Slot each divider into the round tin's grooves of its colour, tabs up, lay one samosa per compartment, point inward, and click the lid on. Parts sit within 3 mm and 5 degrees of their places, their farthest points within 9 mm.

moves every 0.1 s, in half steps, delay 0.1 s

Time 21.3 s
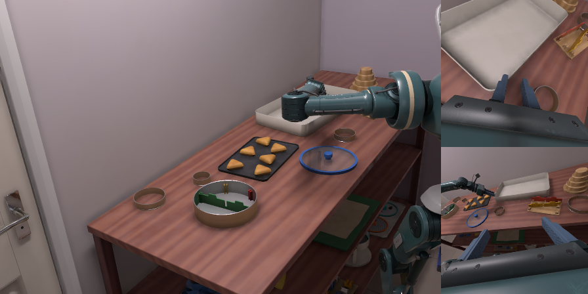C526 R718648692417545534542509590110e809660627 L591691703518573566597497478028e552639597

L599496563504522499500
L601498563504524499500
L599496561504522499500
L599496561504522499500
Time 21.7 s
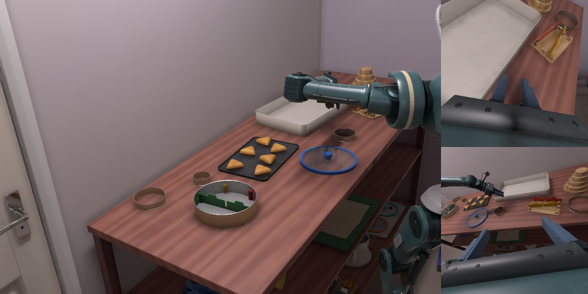C526 R718648692417545534542509590110e809660627 L612690716529572563592497462028e556631618

L599496561504522499500
L599496561504522499500e559484590
L599496561504522499500
L599496561504522501500
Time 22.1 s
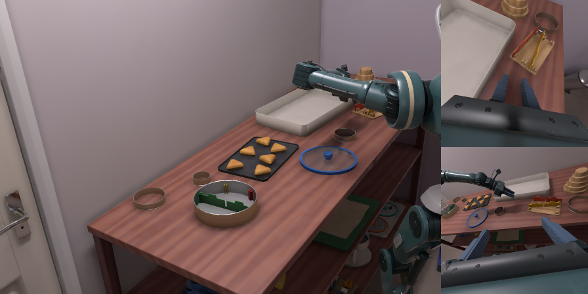C526 R718648692417545534542509590110e809660627 L633690729539570560585498448028e567628637

L599498559504522501500
L597498559504520499500
L588508555504518499500
L574520547504516499500
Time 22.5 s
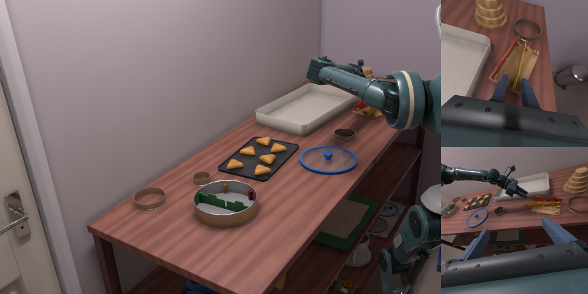C526 R718648692417545534542509590110e809660627 L654689742547569555576499435028e581629653

L547534529502512500500
L521538515
L503526506
hold
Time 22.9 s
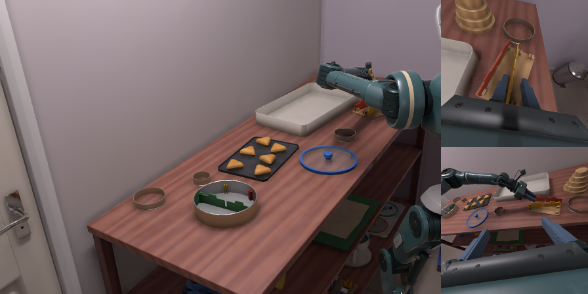C526 R718648692417545533542509591110e809660627 L663696747551568552571500430028e591637660

hold
hold
L501516504500500500495
L503530508500498500500
L505540507500498500495
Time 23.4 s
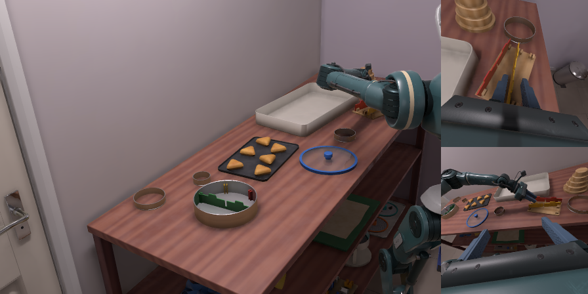C526 R718648692417545533541509591110e809660627 L663697747551568552571500430025e592638660

L503538506500498500494
L500538502
L500532502
L500520502
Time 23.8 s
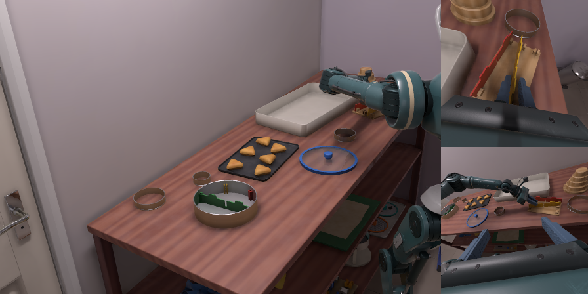C526 R718648692417545533542509591110e809660627 L663705748551568553572500431017e595643662

hold
L500500500
L500500498500500500495
hold
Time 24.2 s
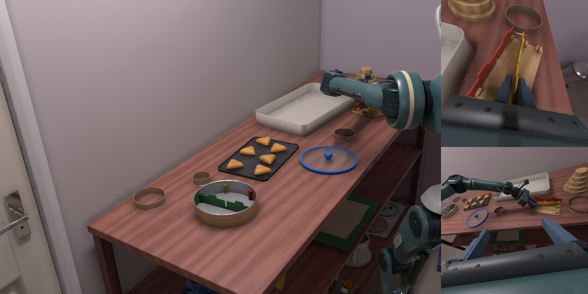C526 R718648692417545533541509591110e809660627 L664708749551568553572500431017e595645662

L498500500500500500497
hold
L500500500500500500497
hold
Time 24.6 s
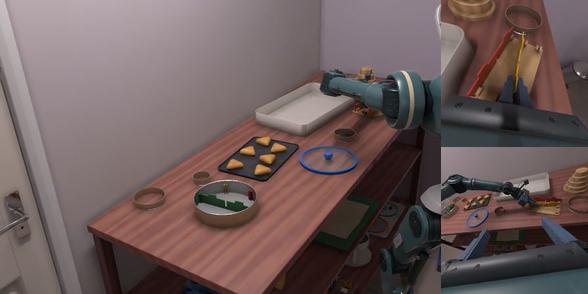C526 R718648692417545533541509591110e809660627 L663708749551568553572500431008e595645662

L500500500500500500497
hold
hold
L500484500500500500504
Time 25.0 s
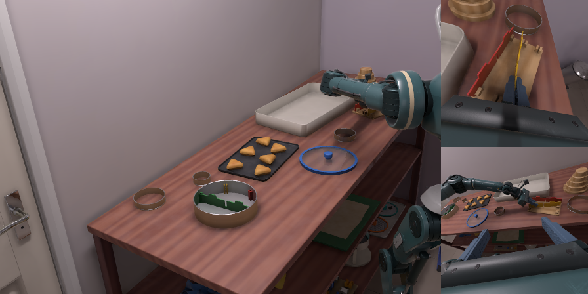C526 R718648692417545533541509591110e809660627 L663708749551568553572500431002e595645662

L500462500
L500434500e492454499
L499420496500498500500
L484414486500490500500
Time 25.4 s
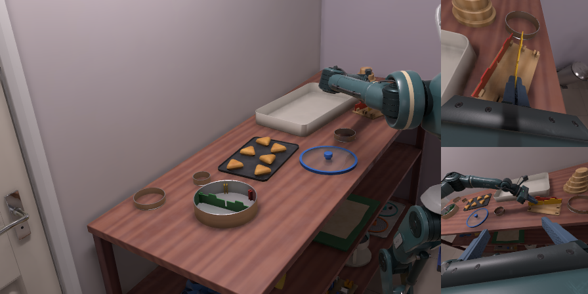C526 R718648692417545533541509591110e809660627 L663701749551568553572500431002e594640661

L465428473500480500500
L449456460500470500500e453440463
L441484451500464500500e449468460
L437500447500460498500e447490458
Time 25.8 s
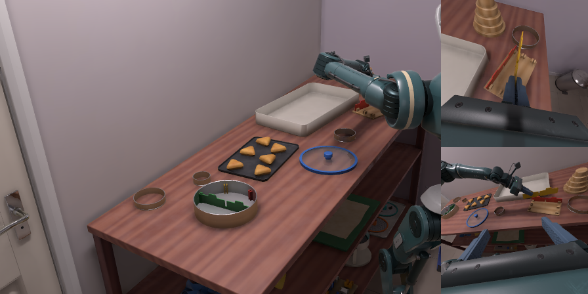C526 R718648692417545533541509591110e809660627 L657686743543568559581501441002e587625656

L435500448500458498500
L433500448500458500500
L433500448500460500500
L435500448500460498500
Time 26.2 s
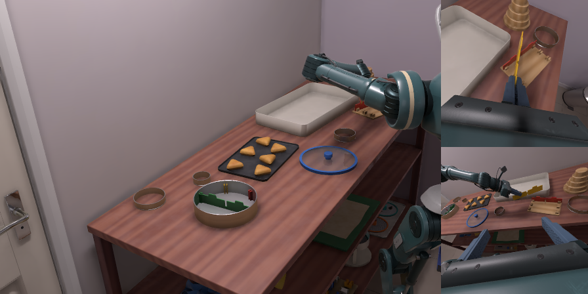C526 R718648692417545533541509591110e809660627 L643686732524568569594501467002e576625647

L435500448500460498500
L434500446500460500500e472504466
L432502444500460500500e476502467
L432500444500460500500
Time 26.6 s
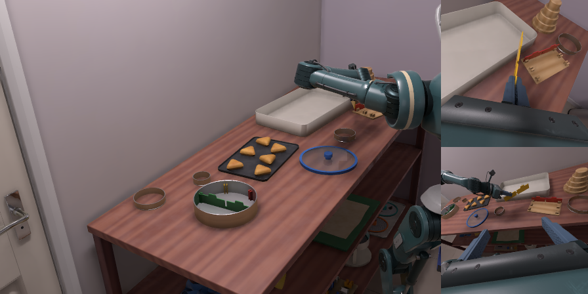C526 R718648692417545533541509591110e809660627 L629686721504568573600500495002e568628639

L434502444498460500500
L434502444498460500500
L434502444500460500500
L434502442500460500500
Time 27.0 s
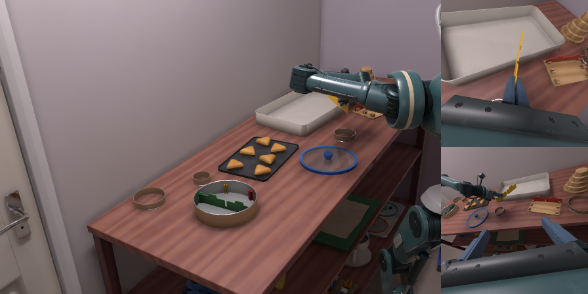C526 R718648692417545533541509591110e809660627 L615686709483568571597500524002e563629632

L434502440500458500500e480502467
L436500442500460500500
L435500440498460500500
L435500440498460500500
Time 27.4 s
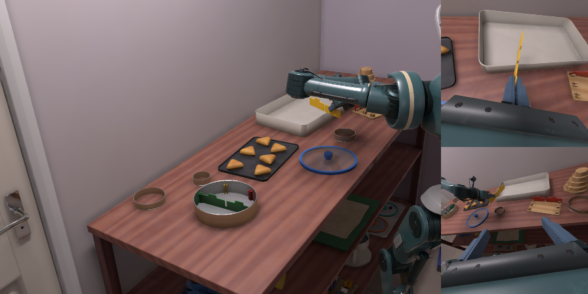C526 R718648692417545533541509591110e809661627 L601686697463568563586500551002e559631624

L435502440500460500500
L435502440500460500500
L435500438500460500500
L437500437500460500500
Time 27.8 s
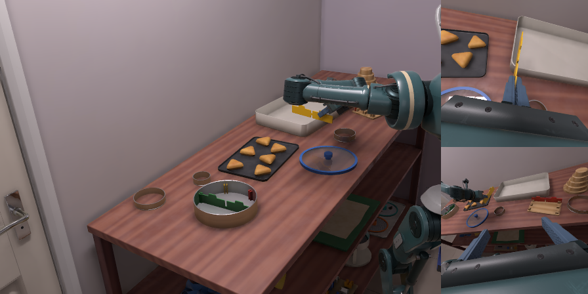C526 R718648692417545533541509591110e809660627 L588686684446568550568500574002e556633616

L437500437500460500500
L437500437498460500500
L437500437498460500500
L439502437500460500500
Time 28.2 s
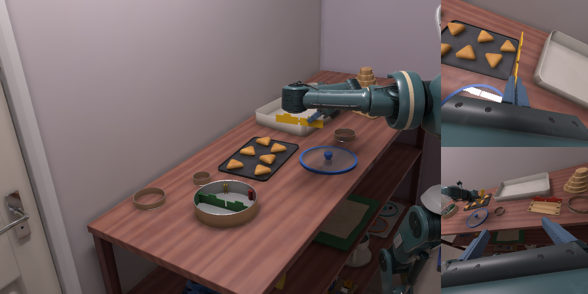C526 R718648692417545533541509591110e809661627 L574686671434568532544500590002e553636606

L439502437500460500500
L439500437500460500500
L439498437500460500500
L441500435500460502500
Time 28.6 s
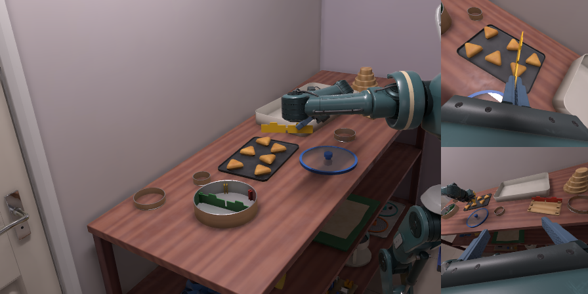C526 R718648692417545533541509591110e809661627 L561686658428569512516500599002e552639595

L443500434500460502500
L443500436500460500500
L443500436498460500500
L443500436500460500500e505494459
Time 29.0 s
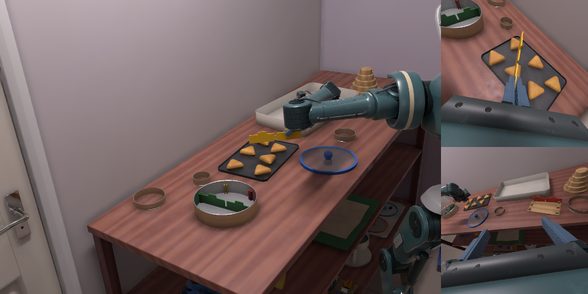C526 R718648692417545533541509591110e809661627 L549686644428568491487500599002e552641584

L443500438500460500500e504482461
L445500438500462500500e506484465
L445500438500462500500e507490468
L445498436500460500500
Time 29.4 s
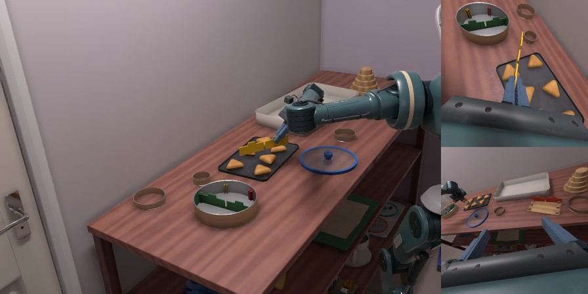C526 R718648692417545533541509591110e809661627 L537686631433568470459500591002e554639575

L445500436500460500500
Re500498500 L447500438500462500500e505480481
L448500440500462500500e506470485
L448498440500460502500e504468489
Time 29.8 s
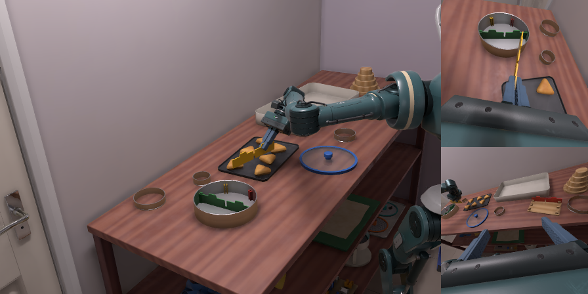C526 R718648692417545533541509591110e809660627 L525686618445569452435500576002e555637570

L448500440500460502500e502472500
L448500440500462500500e502468502
L448500440500462500500e501470506
L448498442500462500500e498472514
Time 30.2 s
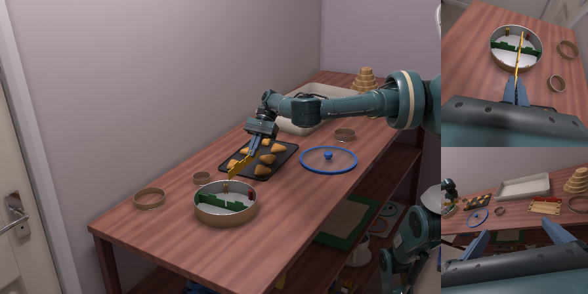C526 R718648692417545533542509591110e809660627 L514686605461568438416500554002e556631569

L448498444500462500500e497480519
L450500441500460500500e496488523
L450502443500460502500
L451508445500464502500
